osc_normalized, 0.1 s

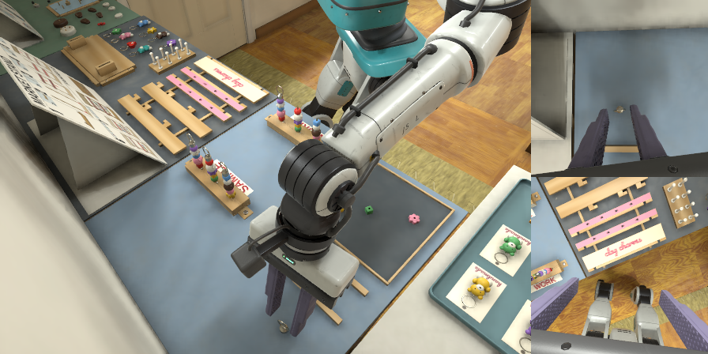R 367 69 262, 0 0 -100, 0 -100 0, 128. L 407 748 50, 20 17 -97, 63 -78 0, 35. Base. Camera 423 913 565, -5 -64 -77, -98 18 -8

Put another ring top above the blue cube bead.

[0.000, 0.000, 0.000, 0.000, 0.000, 0.000, -1.00, 0.011, 0.011, -0.039, 0.000, 0.000, 0.000, 0.46, 0.000, 0.000, 0.000]
